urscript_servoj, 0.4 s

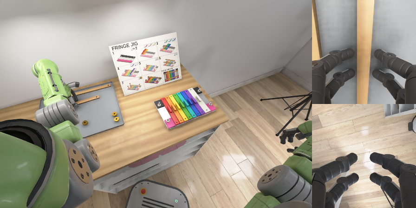R joints 40 -5 92 29 113 155 48, 423 -483 118, 0 0 -100, 91 42 -1, 18, tips 18 -17 147, 18 17 146, -18 17 146, -18 -17 146. L joints 48 29 53 14 40 -118 30, 453 617 22, 0 -1 -100, -79 -62 1, 29, tips 18 23 147, 18 -23 147, -18 -22 147, -18 22 147. Torso joints 628. Base. Camera 104 19 665, 58 14 -81, 24 -97 0
servoj([0.6975, -0.0909, 1.5988, 0.5073, 1.9805, 2.7104, 0.8464]) # right
rq_move(218) # right
set_thumb([0.018, -0.017, 0.147]) # right
set_index([0.018, 0.017, 0.146]) # right
set_middle([-0.018, 0.017, 0.146]) # right
set_ring([-0.018, -0.017, 0.146]) # right
servoj([0.8458, 0.5127, 0.9232, 0.2357, 0.6986, -2.0640, 0.5161]) # left
rq_move(196) # left
set_thumb([0.018, 0.023, 0.147]) # left
set_index([0.018, -0.023, 0.147]) # left
set_middle([-0.018, -0.022, 0.147]) # left
set_ring([-0.018, 0.022, 0.147]) # left
set_torso([0.628])
set_base([0.000, 0.000, 0.0000])

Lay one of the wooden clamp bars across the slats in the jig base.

servoj([0.6963, -0.0909, 1.5992, 0.5071, 1.9795, 2.7106, 0.8470]) # right
servoj([0.8462, 0.5055, 0.9116, 0.2452, 0.6859, -2.0445, 0.5042]) # left
rq_move(195) # left
set_base([0.000, 0.000, 0.0002])
